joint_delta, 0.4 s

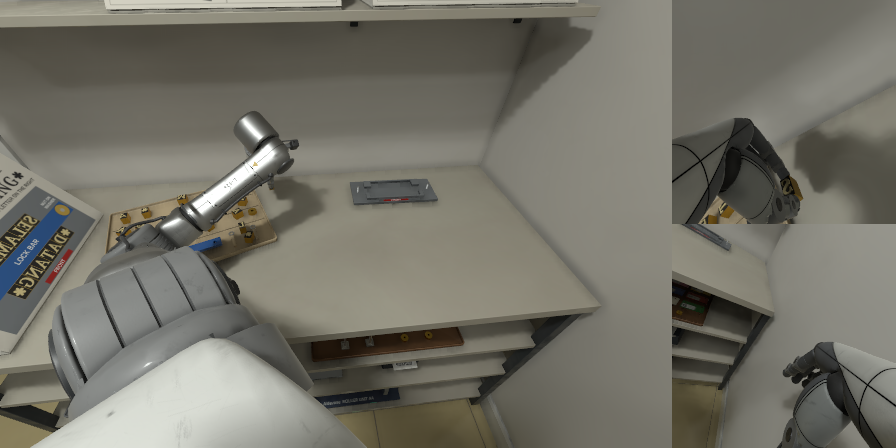R joints 9 37 8 143 52 -104 12, 468 -332 912, 0 0 -100, 91 42 0, 104, tips 9 -10 133, 25 112 135, 6 113 135, -11 113 131. L joints -9 57 22 107 26 -92 61, 416 743 878, 0 0 -100, -38 -92 0, 10, tips 16 -32 134, 16 -68 135, 7 -48 68, -11 -46 60. Torso joints 669. Base. Head 50 43. Camera 106 65 1373, 47 56 -68, 77 -64 0

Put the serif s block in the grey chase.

R500500501501501500500500t500500500i500500500m500500500r500500500 L665499342454472466545490t501484495i503515495m500500500r500501500 B500500500
